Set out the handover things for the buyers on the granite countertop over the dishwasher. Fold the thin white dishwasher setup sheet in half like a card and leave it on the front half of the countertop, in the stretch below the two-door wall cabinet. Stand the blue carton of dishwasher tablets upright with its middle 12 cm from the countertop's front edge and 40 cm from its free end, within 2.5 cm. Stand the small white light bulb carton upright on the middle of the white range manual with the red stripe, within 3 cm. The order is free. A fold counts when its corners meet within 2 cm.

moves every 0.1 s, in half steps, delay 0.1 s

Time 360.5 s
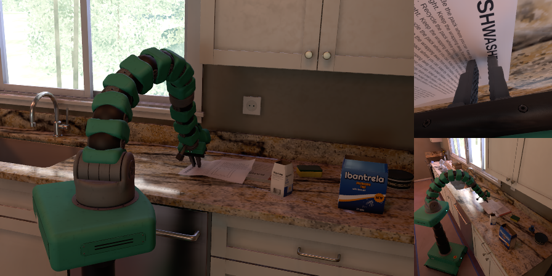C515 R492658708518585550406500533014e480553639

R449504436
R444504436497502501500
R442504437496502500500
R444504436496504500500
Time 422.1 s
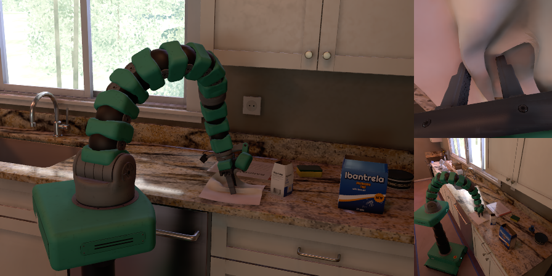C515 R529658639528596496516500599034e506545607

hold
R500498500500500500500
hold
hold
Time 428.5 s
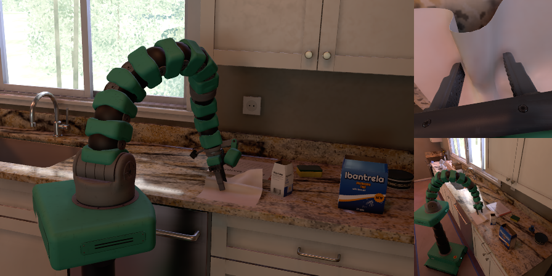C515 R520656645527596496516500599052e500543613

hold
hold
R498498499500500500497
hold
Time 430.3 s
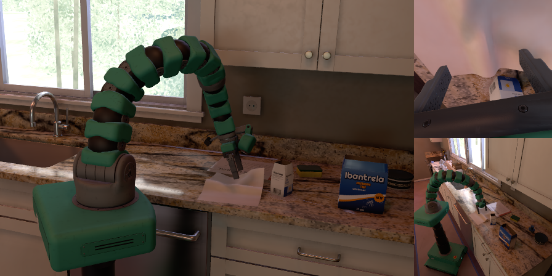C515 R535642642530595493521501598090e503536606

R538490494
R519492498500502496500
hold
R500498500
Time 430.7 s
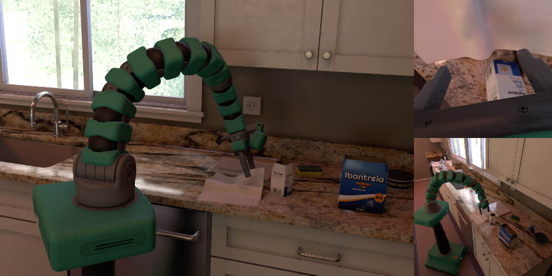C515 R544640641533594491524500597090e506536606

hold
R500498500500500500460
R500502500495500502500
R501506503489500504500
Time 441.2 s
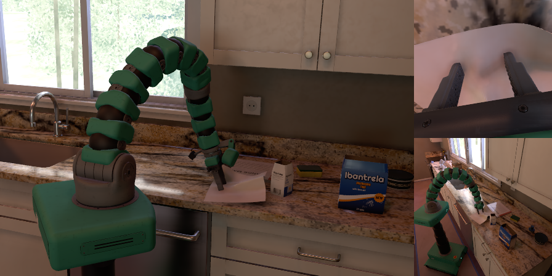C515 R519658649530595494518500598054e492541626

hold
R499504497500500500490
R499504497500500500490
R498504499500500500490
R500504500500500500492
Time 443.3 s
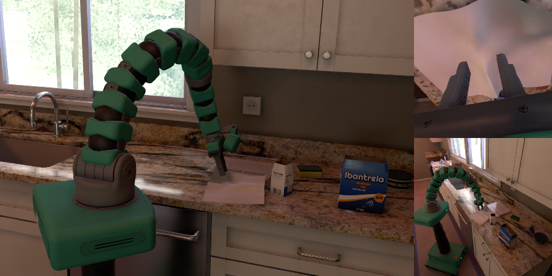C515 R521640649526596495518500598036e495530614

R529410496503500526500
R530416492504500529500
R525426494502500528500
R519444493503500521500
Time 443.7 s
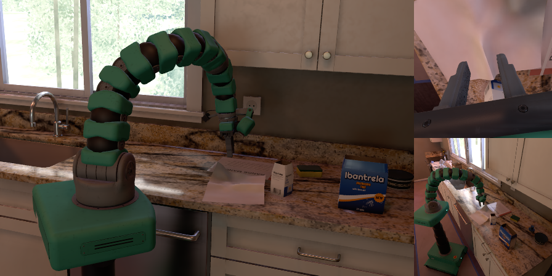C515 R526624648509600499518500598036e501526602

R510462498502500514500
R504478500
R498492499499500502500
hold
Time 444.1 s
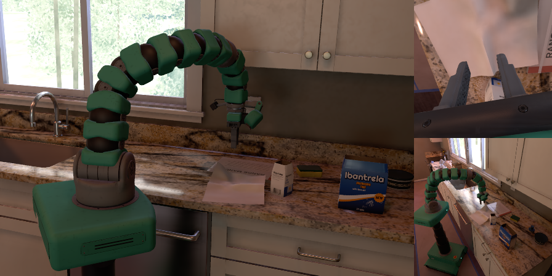C515 R529617648500600500518500598036e503524599

hold
R502512492499500502514
R500530482
R501550470500500504500
R499564460501498507500
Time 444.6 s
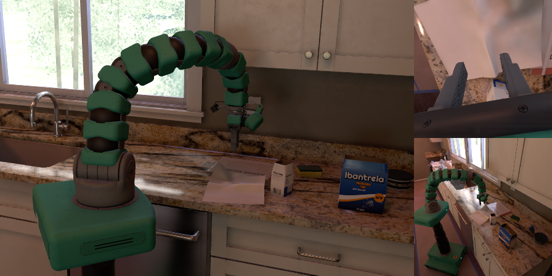C515 R529622645499600500518500598050e506528597

R497574454502498510500
R497576454502498510500
R499578451502498510500
R498580453502498510500
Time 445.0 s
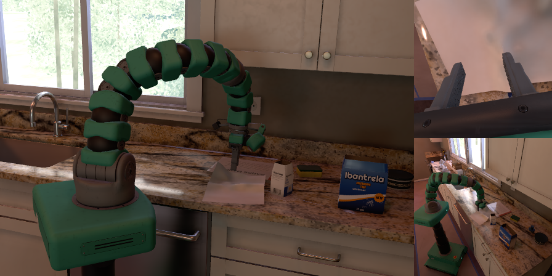C515 R529638636492600501517500599050e513539590

R499572460501500507500
R500560469502500505500
R500544482
R499532493
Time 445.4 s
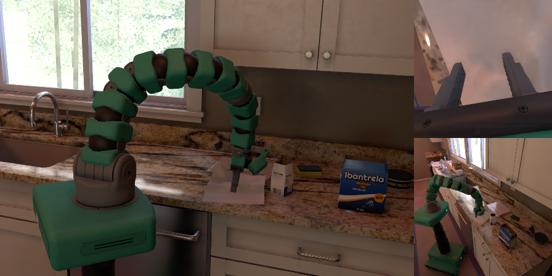C515 R528654628486599502516500599050e518548586

R498524499
R497520496
R495510487
R495508473497500501497
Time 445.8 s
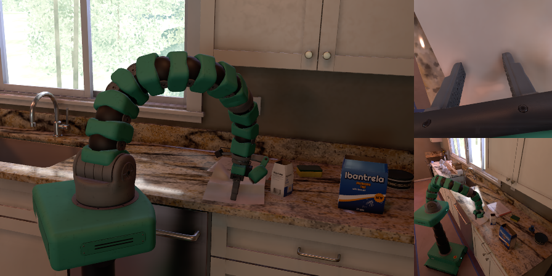C515 R528658628487599503516499599051e519550586

R493508463497500501490
R493508459499500502505
R492508456499500502509
R490508460
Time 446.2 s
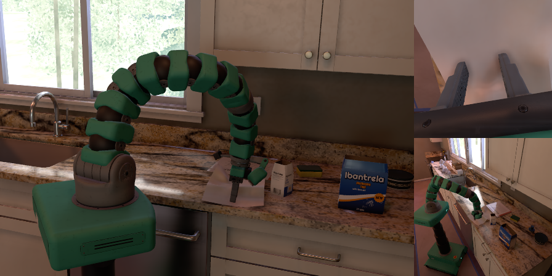C515 R527658620487599503516499599041e520550578

R493508463
R495506469
R494494480
R496478489
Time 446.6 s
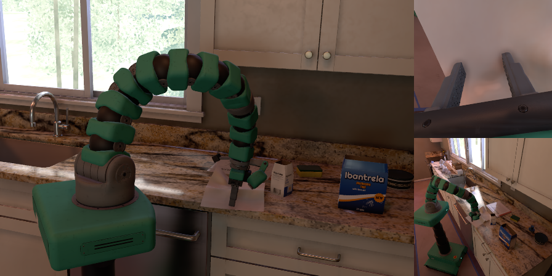C515 R526658614487599503516499599050e520549573

R498470490509500500500
R501474485521500499500
R503482479529500496500
R502488477533500496500e502480421
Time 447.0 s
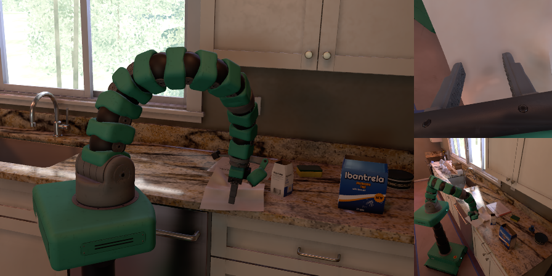C515 R526653611488599512516490598050e519547558

R501488476538500496500e501482419
R500492473538500496500e496512398
R500494473538500496500e488534386
R496500476538500496500e487550385
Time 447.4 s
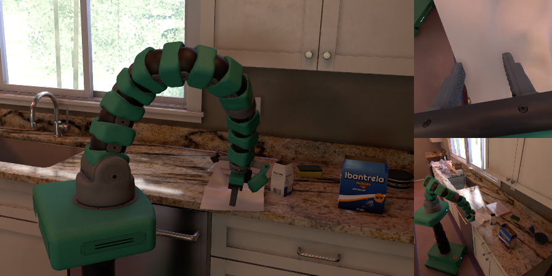C515 R527651606492593537514464592050e519547540

R498504477536500495500e483556392
R495504478531500495500e481562402
R494504484523500498500
R497502488516500499500e486540447
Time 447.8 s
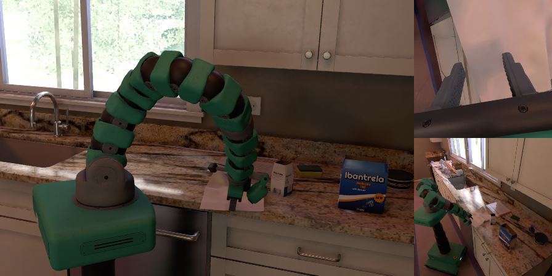C515 R526652603495583556513445583050e516556524

R501500494509500500500
hold
R500498500
hold
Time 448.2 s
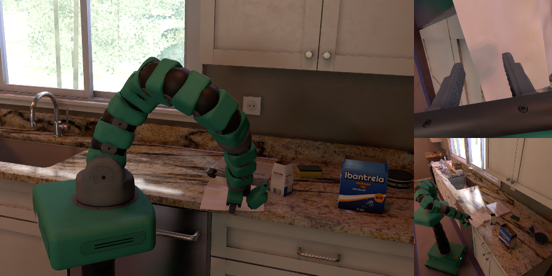C515 R526653601496578562512439578050e514561517

R500500500
R499510502
R499520506500498500500
R501526512500496500500
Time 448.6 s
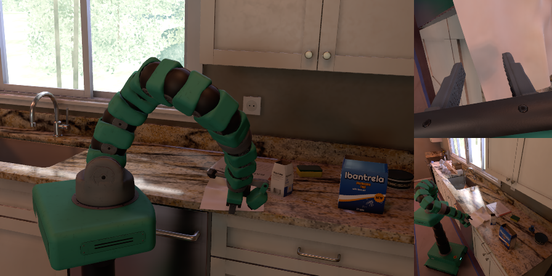C515 R526654601496578562512439578050e515563518

R503524517500496500500
R502514523
R502504528
R502500528
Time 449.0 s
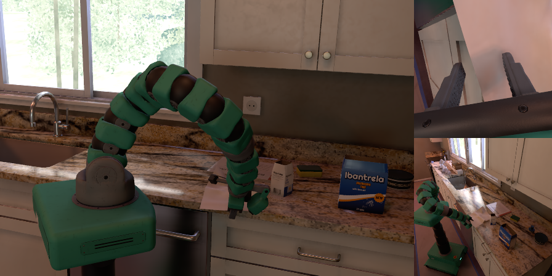C515 R527659606494578562511438578050e517567523

R502498523
R501490512
R499480502
R499474497
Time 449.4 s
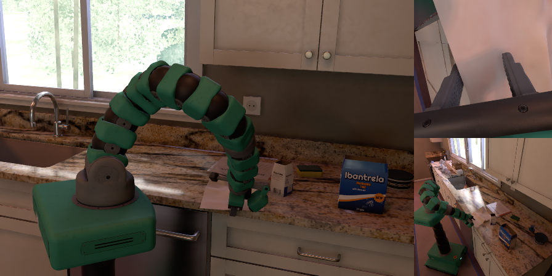C515 R527658610494578562511439578050e518565526

R500474500
R501476503
R500478504
R500484504
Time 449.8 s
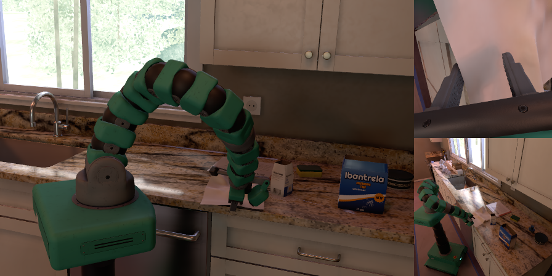C515 R527653610494578562511439578050e517561526

hold
Re515478520
hold
Re511486514
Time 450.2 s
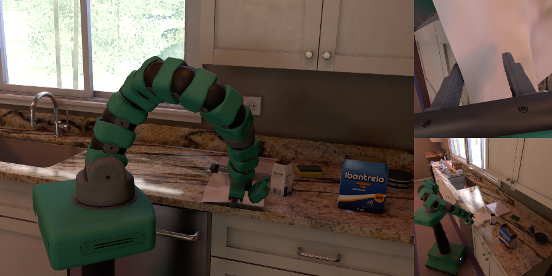C515 R528652610494578562511439578050e519558528

hold
R500498500501500498500
hold
hold
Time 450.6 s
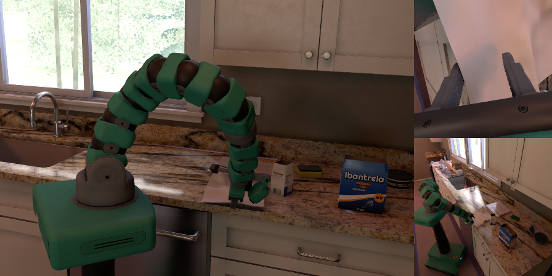C515 R528652610494578562510439578050e520557529

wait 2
R498496499500500500460
R498496499500500500460
R498498499500500500460
R500498500500500500460
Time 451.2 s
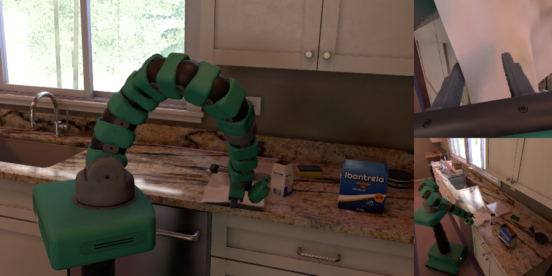C515 R527652610494578562510439578017e519557529

R500498500500500500483
hold
hold
hold
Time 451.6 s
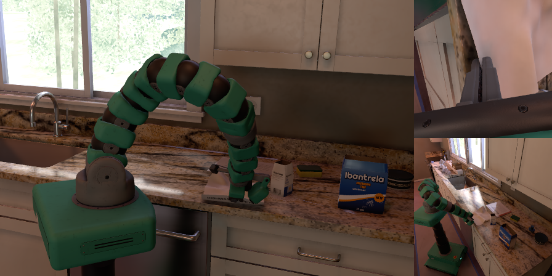C515 R527652610494578562510439578002e519557529

hold
hold
R497480496496502500500
R495460496493502501500
R491440491488502503500
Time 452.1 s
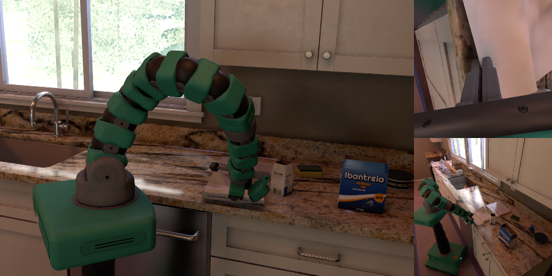C515 R527648609495580560511441580002e518551530

R490426489483504503500
R486416487478504505500
R482416482477504507500
R482418482474506508500
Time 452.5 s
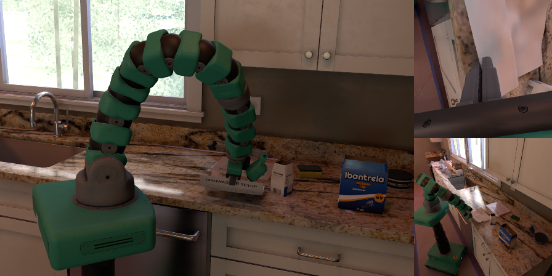C515 R525632606495588547516454587002e510529539

R478426481472506509500
R478434481470506508500
R481436480470506508500
R479436479471506510500
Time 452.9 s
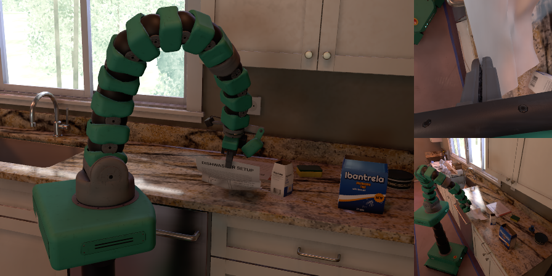C515 R520617601493596528523474594002e499511549

R477440478471506510500
R477438478469504509500
R479436479470504508500
R479440479472506509500
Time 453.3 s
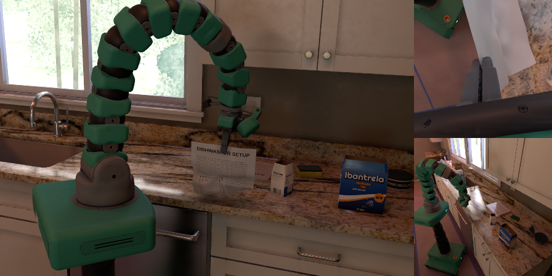C515 R516604596488599508528496596002e491500559

R479446479473506509500
R485458484479504507500
R488470488484502506500
R494484495491500505500
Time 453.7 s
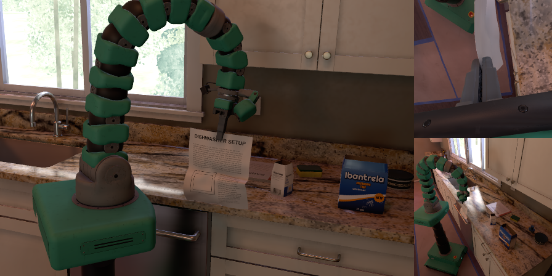C515 R513595592484598493531512594002e486494566

R496494498496500503500
hold
hold
hold
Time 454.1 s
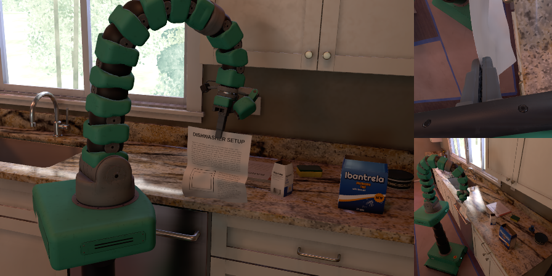C515 R512595592482598491531514594002e486494567

hold
hold
hold
hold
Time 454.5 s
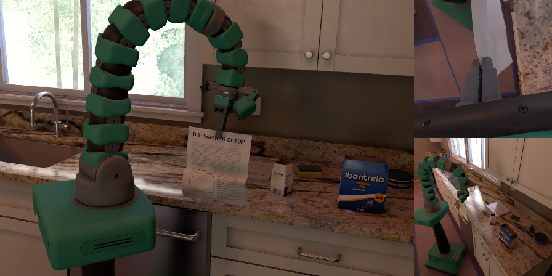C515 R512595592482598491531514594002e486494566

hold
hold
hold
hold
hold
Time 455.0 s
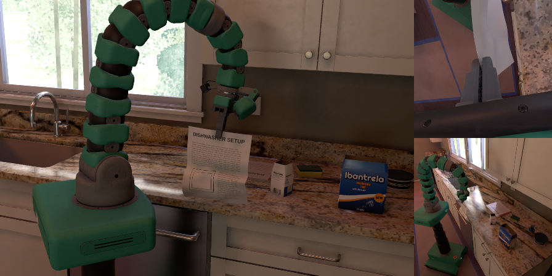C515 R512595592482598491531514594002e486494567

hold
hold
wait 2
R499514502
R501532503497500501500e517520510
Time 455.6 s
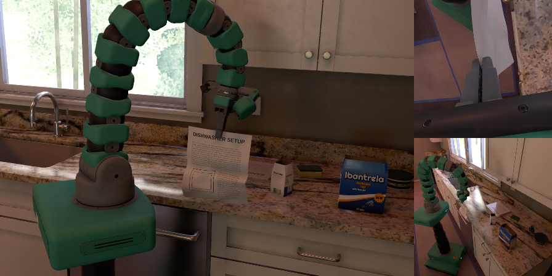C515 R512595592483598491531514594002e487495567

R502548505e524528518
R501556507497500501500e525530526
R502558514e528532534
R508552526498500499500e527532540
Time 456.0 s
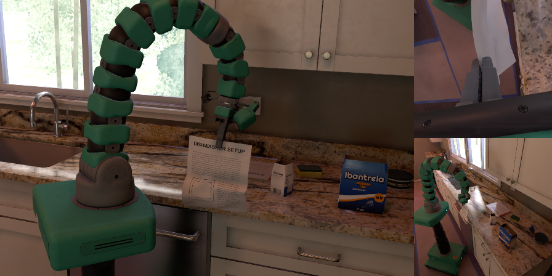C515 R513606594481598489531516594002e493501572

R511534541
R516516554501500498500
R518504560504500497500
R521502563
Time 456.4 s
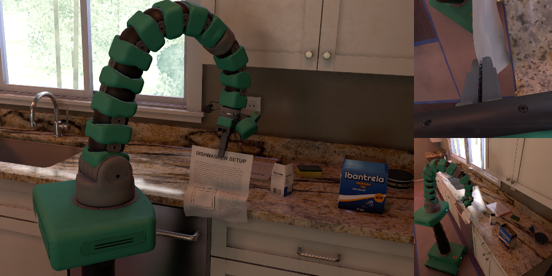C515 R516613603481598489531517594002e498506583

R520500565505500498500
R518502564505500498500
R519504562
R519508562504500497500
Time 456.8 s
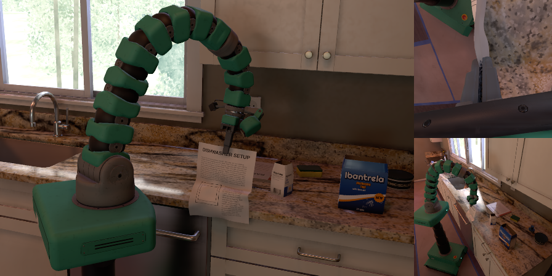C515 R521614617482598491531514594002e501509592

R517508561505500498500
R517506561505500498500
R520510561505500498500
R518514560506500496500
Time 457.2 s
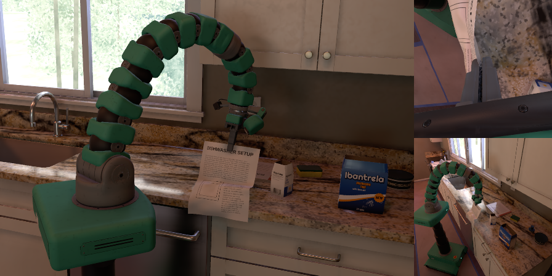C515 R525616631483598493531512594002e504514602

R519510558508500497500
R518512560508500497500
R518516555508500497500
R518514555509500495500
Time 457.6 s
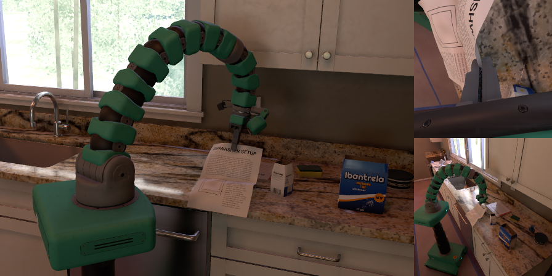C515 R529620643484599497531507595002e506519610

R516514554511502496500
R515516552511502496500
R514514545508500497500
R512508535506500496500
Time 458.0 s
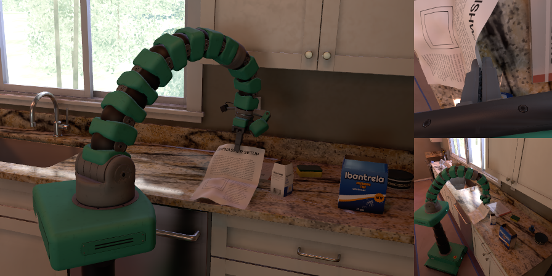C515 R533624655486599503531501595002e509525616

R506502520
hold
R498498499
hold
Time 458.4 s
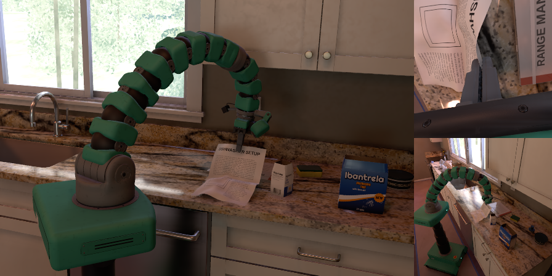C515 R534625658487599505531499595002e509525618

hold
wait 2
R496498498
hold
hold
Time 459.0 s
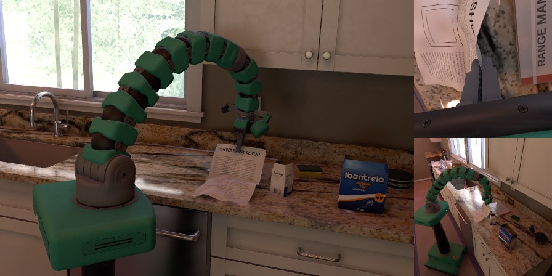C515 R534625658487599505531499595002e508525618

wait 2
R495500491508500497500
R493502483513502495500
R490500475516504494500
R484506473519506493500
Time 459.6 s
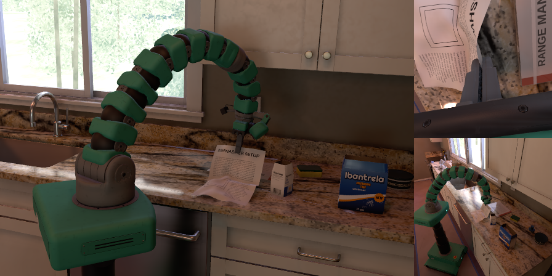C515 R533626656490599512532492594002e508523611

R486508469521506493500
R484506468521504493500
R482510467521504493500
R483512465521502493500
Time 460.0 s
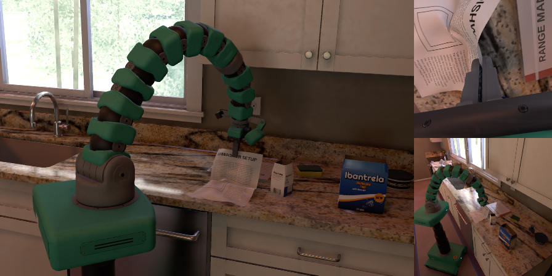C515 R529628650496596527535476591002e507521596

R484514464521502493500
R484518464521502493500
R482520463520502492500
R482520463520502492500
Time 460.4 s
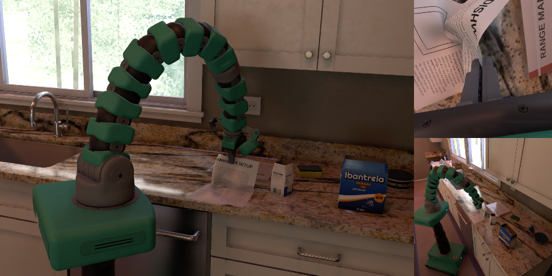C515 R526632642503590543534459584002e508524579

R484526464517502493500
R482532463513502495500
R482534467508500497500
R483534470505500498500
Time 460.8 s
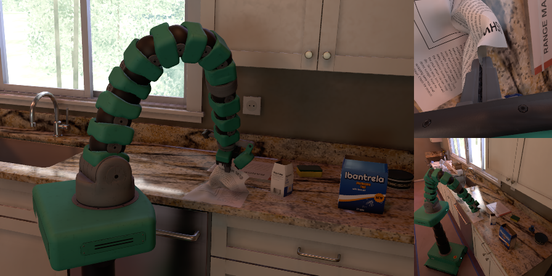C515 R522638634508584553533448578002e511532566

R486534473505500498500
R484534473
R489530477
R490526480500500500500
